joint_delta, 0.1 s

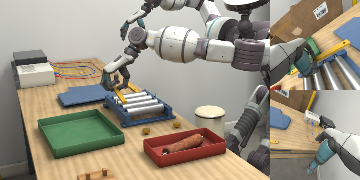R joints 98 135 -47 128 91 -69 51, 362 -650 236, 0 0 -100, 71 -70 0, 119, tips 21 -14 152, 30 130 154, 6 130 155. L joints 131 14 -85 79 66 -72 49, 888 -144 113, 0 1 -100, -95 32 0, 4, tips 24 -40 133, 27 -73 136, 9 -56 78. Torso joints 290. Base. Camera 1782 1116 575, -60 -75 -29, -77 63 -4

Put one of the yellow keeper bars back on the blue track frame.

R500500501500501499500500t500500500 L493505498500489504501496t501495498i501505497m500501501 B500500500
